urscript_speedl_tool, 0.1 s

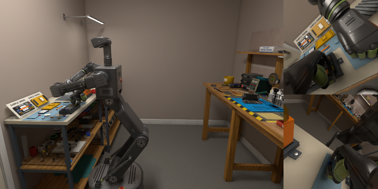R -594 512 1665, 0 100 1, 100 0 -7, 9, tips 17 30 107, 18 64 107, 6 43 74, -10 40 66, -22 39 60. L -598 488 1527, 1 100 -1, 100 -1 -3, 7, tips 18 -31 107, 18 -63 108, 6 -43 74, -10 -41 65, -21 -39 59. Base. Camera 518, 0 25 97, 100 1 0

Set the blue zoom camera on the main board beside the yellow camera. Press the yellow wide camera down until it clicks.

speedl(in_tool([0.000, 0.000, 0.000, 0.00, 0.00, 0.00]), a=5) # right
rq_move(231) # right
set_thumb([0.000, 0.000, 0.000]) # right
set_index([0.000, 0.000, 0.000]) # right
set_middle([0.000, 0.000, 0.000]) # right
set_ring([0.000, 0.000, 0.000]) # right
set_little([0.000, 0.000, 0.000]) # right
speedl(in_tool([0.000, 0.000, 0.000, 0.00, 0.00, 0.00]), a=5) # left
rq_move(236) # left
set_thumb([0.000, 0.000, 0.000]) # left
set_index([0.000, 0.000, 0.000]) # left
set_middle([0.000, 0.000, 0.000]) # left
set_ring([0.000, 0.000, 0.000]) # left
set_little([0.000, 0.000, 0.000]) # left
set_base([0.000, 0.000, 0.00])
